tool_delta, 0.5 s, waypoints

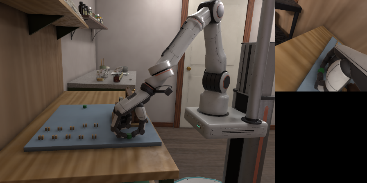R -28 342 729, 0 100 0, -96 0 -27, 5, tips 25 46 154, 26 84 156, 9 62 97, -14 57 88, -30 57 79. Base. Camera 365, 1 21 98, 100 -2 0

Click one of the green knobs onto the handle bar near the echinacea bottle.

R469491405500500501495t501507497i501492497m500501493r500502493l500502496 B500500500
